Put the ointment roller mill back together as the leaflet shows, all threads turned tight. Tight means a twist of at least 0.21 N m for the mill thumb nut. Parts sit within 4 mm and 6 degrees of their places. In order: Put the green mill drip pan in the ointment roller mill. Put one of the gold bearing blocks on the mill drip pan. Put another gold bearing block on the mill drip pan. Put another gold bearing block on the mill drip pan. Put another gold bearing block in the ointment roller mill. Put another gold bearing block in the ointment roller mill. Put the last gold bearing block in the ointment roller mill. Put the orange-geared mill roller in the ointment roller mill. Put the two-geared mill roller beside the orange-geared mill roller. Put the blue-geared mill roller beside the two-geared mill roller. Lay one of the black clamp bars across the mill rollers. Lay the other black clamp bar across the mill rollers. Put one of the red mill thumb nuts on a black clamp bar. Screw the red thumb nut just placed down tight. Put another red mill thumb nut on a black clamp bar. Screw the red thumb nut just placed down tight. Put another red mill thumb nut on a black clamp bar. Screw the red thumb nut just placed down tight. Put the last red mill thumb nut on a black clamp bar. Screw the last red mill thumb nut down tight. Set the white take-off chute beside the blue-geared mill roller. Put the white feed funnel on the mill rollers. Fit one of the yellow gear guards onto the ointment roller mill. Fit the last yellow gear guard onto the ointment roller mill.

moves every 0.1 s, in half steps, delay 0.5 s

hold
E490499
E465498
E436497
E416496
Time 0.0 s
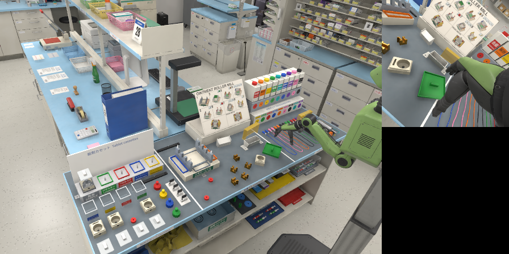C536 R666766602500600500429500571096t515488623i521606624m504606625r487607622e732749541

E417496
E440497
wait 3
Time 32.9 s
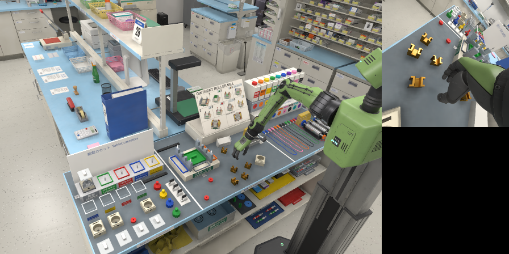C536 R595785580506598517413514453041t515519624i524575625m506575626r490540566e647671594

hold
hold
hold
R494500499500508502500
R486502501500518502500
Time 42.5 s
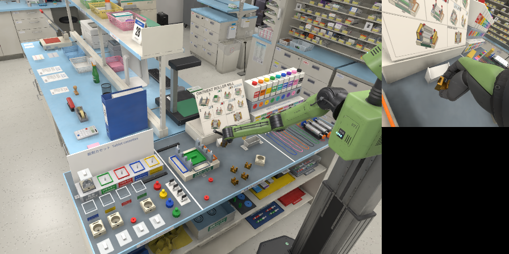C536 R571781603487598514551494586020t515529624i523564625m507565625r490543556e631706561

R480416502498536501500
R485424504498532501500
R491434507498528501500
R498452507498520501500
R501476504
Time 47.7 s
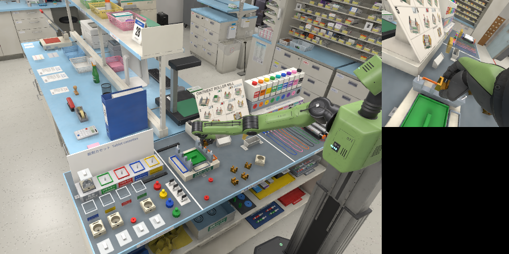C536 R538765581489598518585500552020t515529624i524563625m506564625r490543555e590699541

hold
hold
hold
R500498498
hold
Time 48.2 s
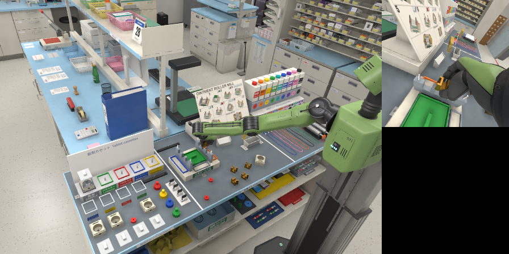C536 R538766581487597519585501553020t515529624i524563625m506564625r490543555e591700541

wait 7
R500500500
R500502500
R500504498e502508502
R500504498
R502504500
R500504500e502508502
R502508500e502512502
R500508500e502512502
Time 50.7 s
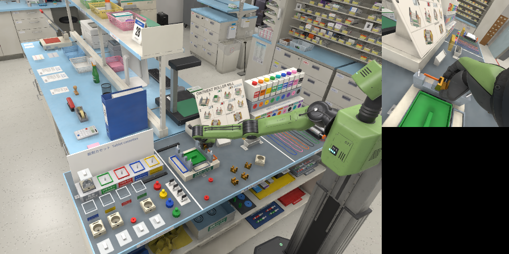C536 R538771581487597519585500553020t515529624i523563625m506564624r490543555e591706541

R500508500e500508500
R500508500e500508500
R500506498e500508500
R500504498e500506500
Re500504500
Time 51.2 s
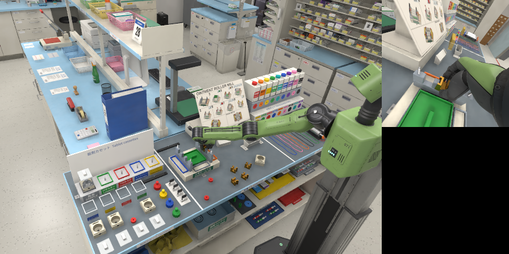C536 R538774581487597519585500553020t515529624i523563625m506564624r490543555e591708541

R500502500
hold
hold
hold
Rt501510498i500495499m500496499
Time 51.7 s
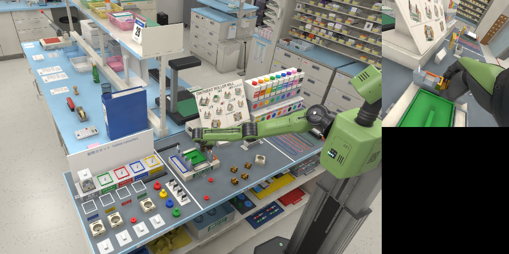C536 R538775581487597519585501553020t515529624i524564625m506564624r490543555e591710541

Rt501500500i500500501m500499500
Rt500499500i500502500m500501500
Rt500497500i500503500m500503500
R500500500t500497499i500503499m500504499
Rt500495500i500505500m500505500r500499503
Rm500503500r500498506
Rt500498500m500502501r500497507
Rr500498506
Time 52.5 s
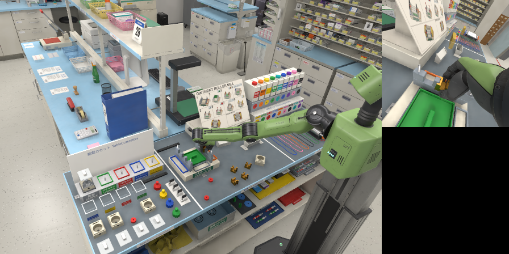C536 R538776581487597519585501553023t515527625i524565626m506566625r490543555e591710541

Rr500499505
Rr500500503
R500500498
hold
R500496500r500500501
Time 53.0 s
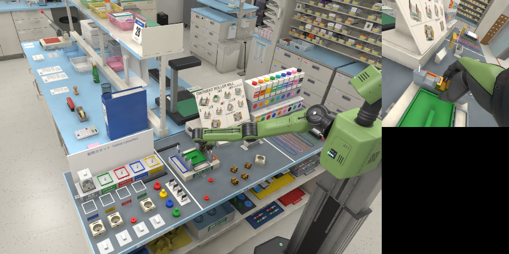C536 R538776581487597519584501554033t515523624i524571626m506571625r490540562e591710541

R500484500e500488500
R500468500e500468500
R500452500e500456500
R502444500e500454502
R502444500e500454502
R502450500e500454500
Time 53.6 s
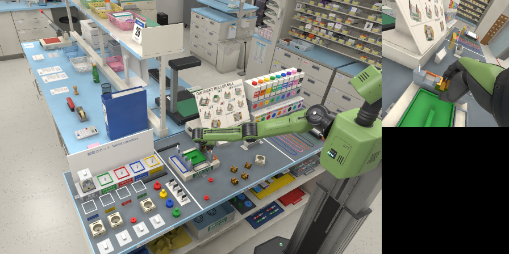C536 R537774581487597519584500553033t515523624i524571626m506571625r490540566e591709541

R502454500e500454500
R502456500e500454498
R502466498e499456496
R502482498e499472496
hold
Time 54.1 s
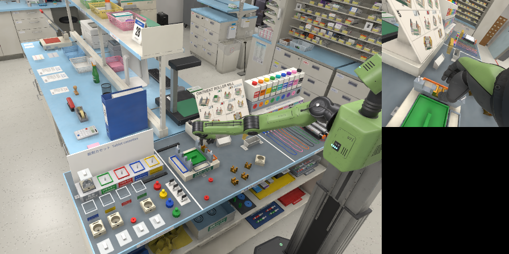C536 R537761581488597520585500553033t515523624i524571626m506571625r490540566e591697542

hold
hold
hold
R521504503505500495500t500498500i500502500m500501500
R545514504513498490500t500496500i500504500m500504500
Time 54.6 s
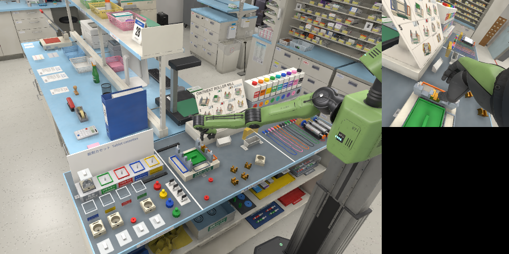C536 R538754581487597519585501553033t515523624i524571626m506571625r490540566e591688541

R569530501518494485500
R582542493518488485500
R586550482514480486500
R585550473509476489500
R581548459503474492500
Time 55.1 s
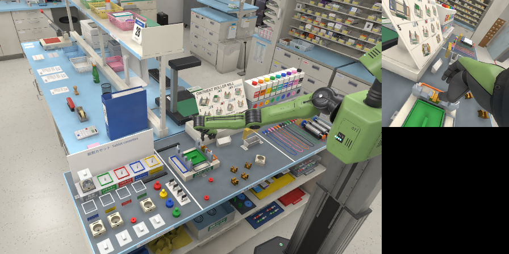C536 R542755581490597523584495554036t515522624i524572626m506572625r490540566e595692543

R578544451497472494500
R573544442492472497500
R569542440488472500500
R561540441484476504500
R552536449485480506500
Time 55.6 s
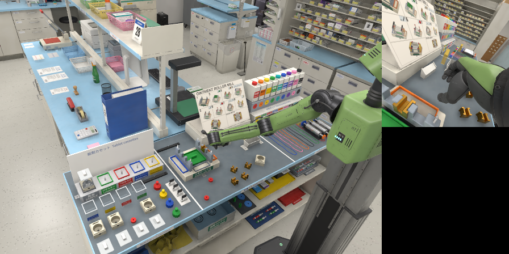C536 R562766577496594533574481565040t515519624i524575626m506575625r490540566e613705548

R537532461487486506500
R527526472491490505500
R512514486494496503500
R503506494
hold
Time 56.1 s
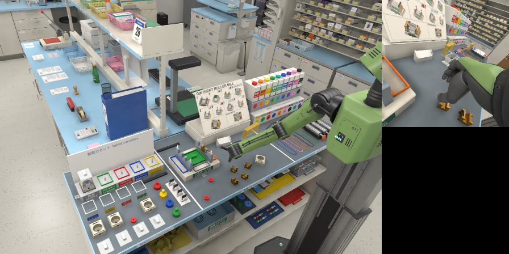C536 R581778561487597521554489583041t515519624i524575626m506575625r490540566e640714553

R500500498
hold
hold
R498512502500502500500
R495524505498504502500
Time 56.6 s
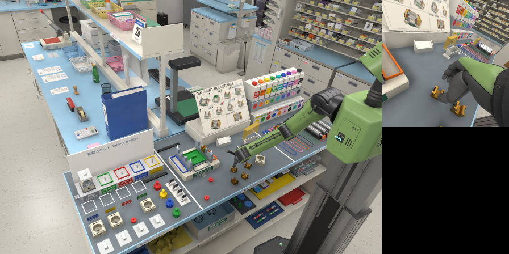C536 R585782558484598515551495586041t515519624i524575626m506575625r490540566e644715553

R495536505498506500500
R494542503496506501500
R496544503496504501500
R500540500496502501500
R502530500496500501500
R502520500
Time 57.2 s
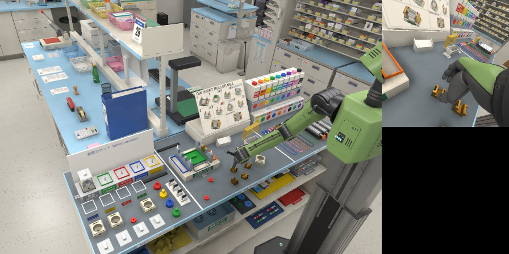C536 R584784558484598515552495585041t515519624i524575626m506575625r490540566e644715552

R500510500
R500504498500500500500
hold
Rt500505500i500495500m500496500
Rt500512500i500487500m500488500
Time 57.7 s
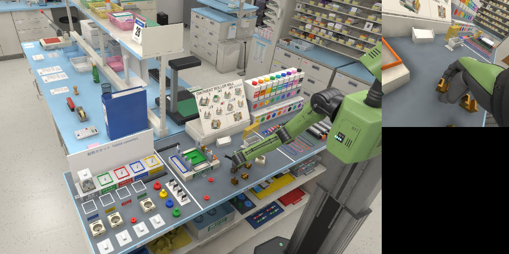C536 R584795559485598511555499584041t515519624i524575626m506575625r490540566e641717548

Rt500512500i500487500
Rt500511500i500487499m500488500
Rt500499500i500497499m500501500
Rt501507498i499495498m499499499r500500499
Rt502516495i498493497m499496497r500500497
Rt503521493i498490497m499493497
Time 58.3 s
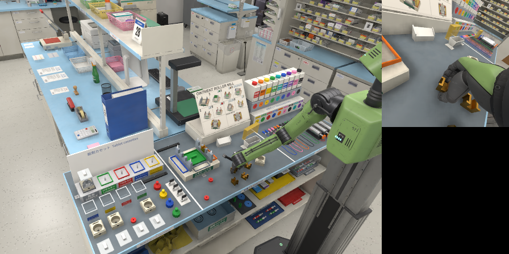C536 R584796559485598511555499584027t515526624i524567626m507568625r490540566e641717547

Rt503519494r500500497
R500500500t503519494i498488497m500491498r500500497
Rt502519494
Ri498488496m500492497r500500497
Rr500501497
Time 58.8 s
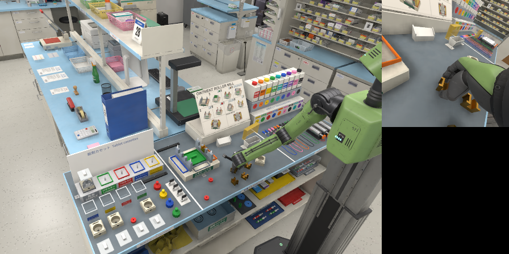C536 R584796558485598511555499584021t515528624i524563626m506565625r490540565e641717547

hold
Rr500501497
R500492500
R500480500502500500500
R497466504506498499500r500501499
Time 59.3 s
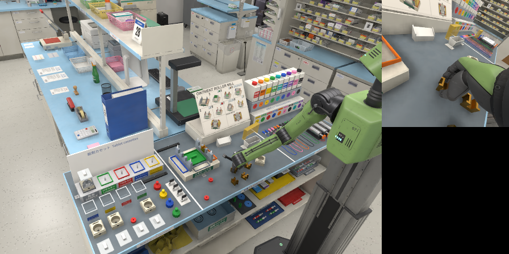C536 R584796558485598511555499584020t515529624i524563626m506564625r490540560e641717547

R493454511508498499500
R481448523510500499500
R459446540512500498500
R442444552514502498500
R439444555514504496500
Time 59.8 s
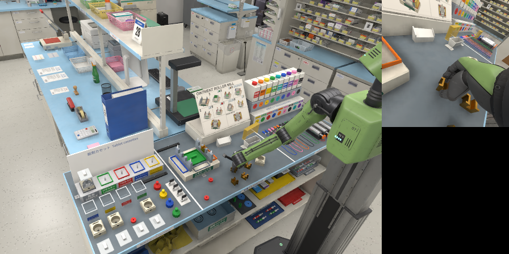C536 R584794558485598512555499584020t515529624i524563626m506564625r490541557e642717548

R438444551512508496500
R438442549510512497500
R433442543505514495500
R428440538499514494500
R423442530493516495500
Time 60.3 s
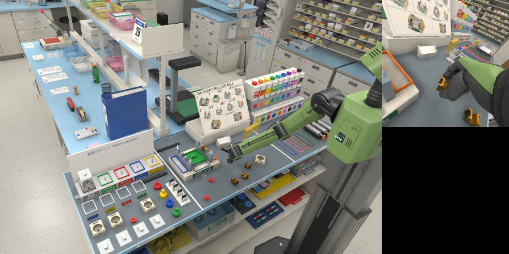C536 R576781567486597521555490583020t514529624i524563626m506564625r490542556e635713553

R420446521488514500500
R425452512487510506500
R436462506487508510500
R458476504491506509500
R482488500
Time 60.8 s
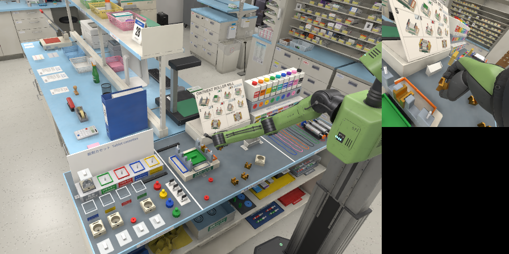C536 R556765580494596527563482575020t514529624i524563626m506564625r490542556e611703550

hold
R500498500
hold
B503500501
Rt504520494m500493498r500501499 B512500505
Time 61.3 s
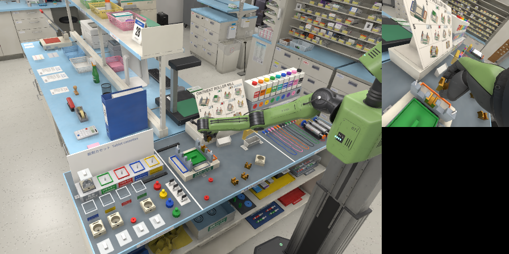C536 R541755583492598518570493571020t514529624i524563626m506564625r490542556e598694545

B524500510
B536501518
B547501525
R493500491 B556502527
B562502528
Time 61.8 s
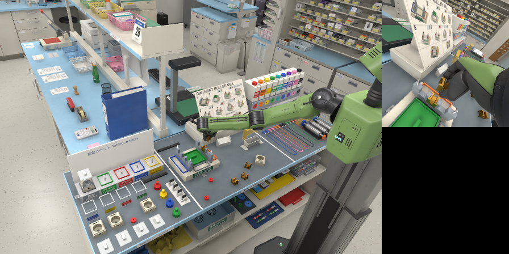C536 R540755583491598518570494571020t514529624i524563626m506564625r490542556e596694545

B565502529
B565502528
B563502527
B558502525
B551502521
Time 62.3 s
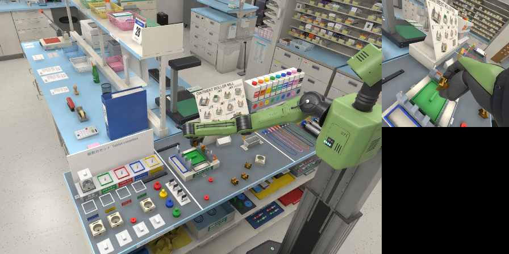C536 R517755565490598517566494575020t515529624i524563626m507564625r490543555e576694531

B541502517
R506496504 B530501511
B518501505
B506501498
B497501488
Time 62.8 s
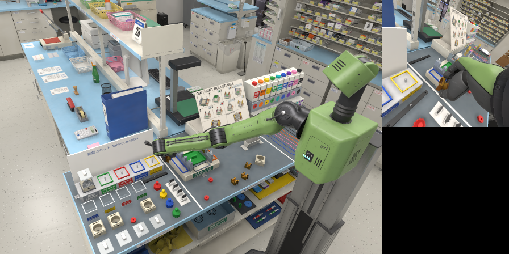C536 R476755527489598516558493581020t515529624i524563626m507564625r490543555e538694498

B492501472
R504498504 B489501457
R502500504 B487502445
B485502436
R500498502 B483502431
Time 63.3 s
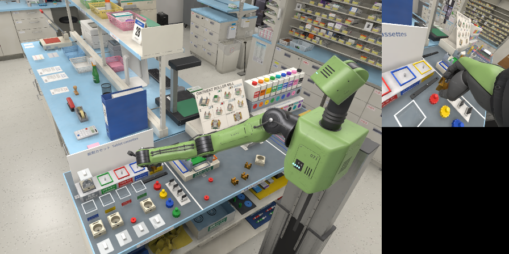C536 R466755516488598516556493583020t515529624i524563626m507564625r490543555e531694492

B482502429
B482502430
B484502435
B486502443
B489502455
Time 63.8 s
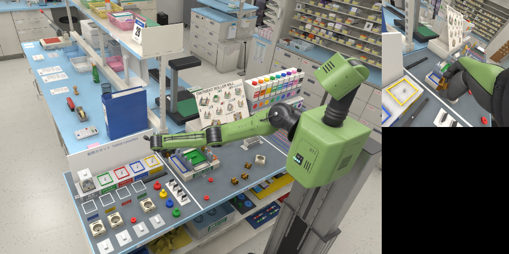C536 R485755546491598518568493573020t515529624i524563626m507564625r490543555e544694511

Rt502520493m499492497 B492501468
R498498494 B496501484
hold
hold
R498500496
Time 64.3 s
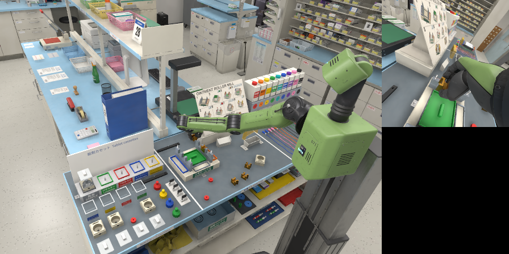C536 R523755585495598519584494553020t515529624i524563626m507564625r490543555e570694535

hold
R503498501
hold
hold
hold
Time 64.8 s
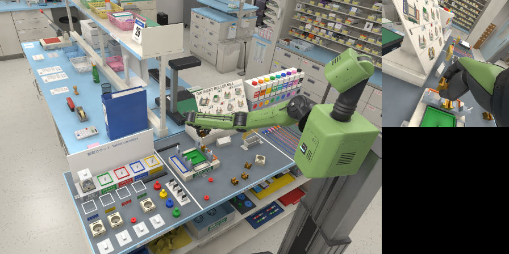C536 R532755592496598520587493549020t515529624i524563626m506564625r490543555e578694540

B500500500
hold
hold
hold
hold
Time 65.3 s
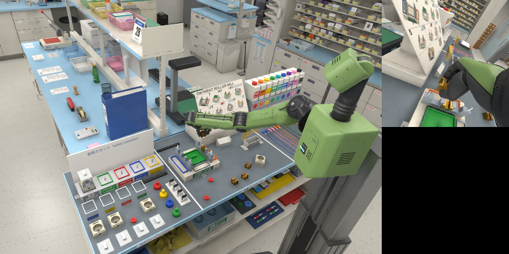C536 R533755592496598520587493548020t515529624i524563626m506564625r490543555e578694540

R496506495498498501500
R492516492497496503500
R492526492497496503500
R493530494498496505500
R498528496497498503500
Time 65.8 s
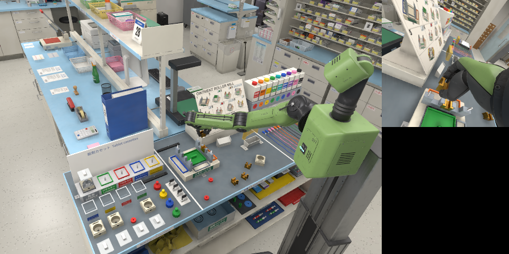C536 R533755592496598520587493548020t515529624i524563626m506564625r490543555e578694540

R502520499
R502510499
R500502500501500502500
hold
hold
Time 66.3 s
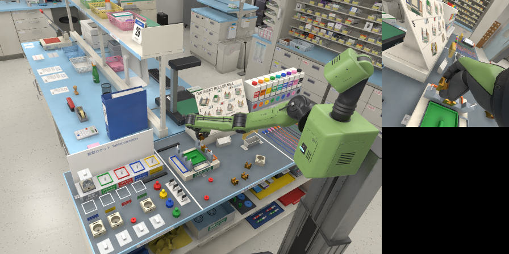C536 R531761591493598517586497551020t515529624i524563626m506564625r490543555e577695538

hold
hold
hold
hold
hold
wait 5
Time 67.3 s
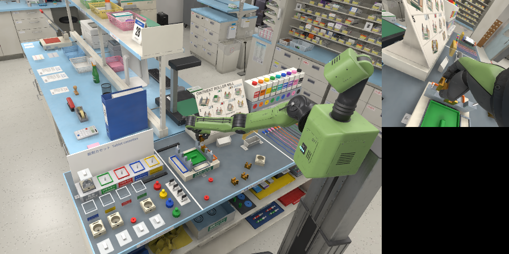C536 R531763591492598517586498551020t515529624i524563626m506564625r490543555e576695537

hold
hold
hold
hold
hold
R499506498
R499510498498500501500
R501508497
R500502500
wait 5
R499500498
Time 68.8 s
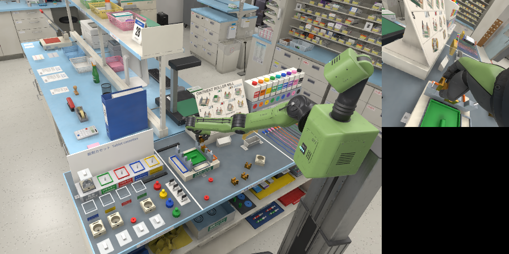C536 R531765591492598516586499551020t515529624i524563626m506564625r490543555e575695537

R499502498
R499504498
R500504500e503508501
R500506500
R500506500
R500504500e503508501
R501506497e503512501
R500508500e500510500
R498508501e500506500
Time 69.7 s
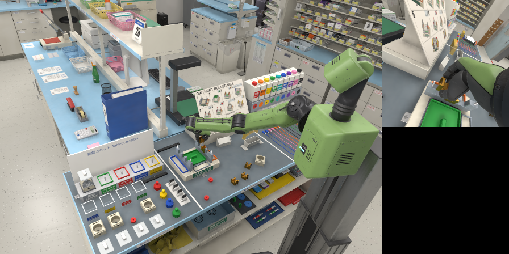C536 R531766591492598516586499551020t515529624i524563626m506564625r490543555e575696537

R500508500e500510500
R499508498e502510499
R500512500e502510499
R498512501e500510500
R500510500e500510500
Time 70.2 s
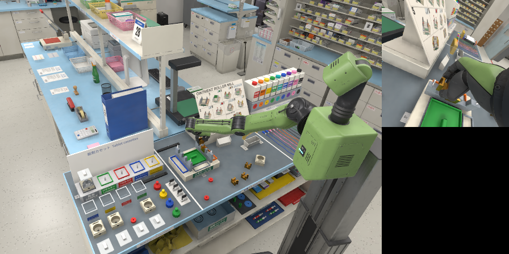C536 R531768591492598516586499551020t515529624i524563626m506564625r490543555e575698537

R500508500e500510500
R500508500e500510500
R500510500e500510500
R500508500e500510500
R500508500e500508500
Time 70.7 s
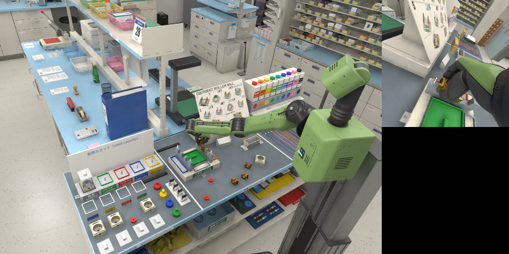C536 R531771591492598516586499551020t514529624i524563626m506564625r490543555e576701537

R500508500e500508500
R500508500e500508500
R500506500e500508500
R500506500e500506500
R500504500
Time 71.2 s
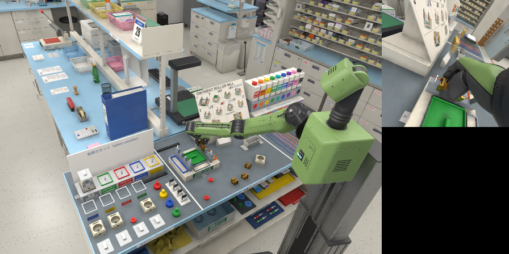C536 R531773591492598516586499551020t514529624i524563626m506564625r490543555e576704537

R500504500
hold
R500502500
hold
hold
